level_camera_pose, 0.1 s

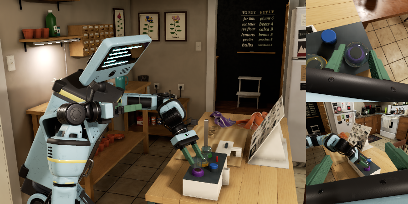R -93 287 1082, 77 7 63, 63 -15 -76, 110. L 166 563 1243, 44 73 -52, -76 0 -65, 48. Base. Camera 703, -1 24 97, 100 2 0
R477572521577507563563485424110 L542641561544573448424500435048 B500500500

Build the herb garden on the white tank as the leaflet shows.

L542642560544573448424500435044
